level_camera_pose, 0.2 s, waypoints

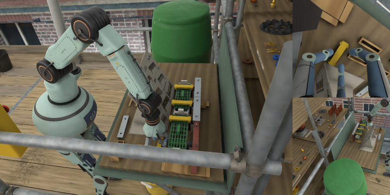R -39 821 630, 3 100 0, -98 3 21, 47, tips 0 -32 147, 28 16 146, -27 15 147. Base. Camera 879, -7 65 76, 99 11 0
R490705408503600500402503521047t500500500i500500500m500500500 B500500500

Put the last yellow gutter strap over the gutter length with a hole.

R490709408503600500402503522048i499500500
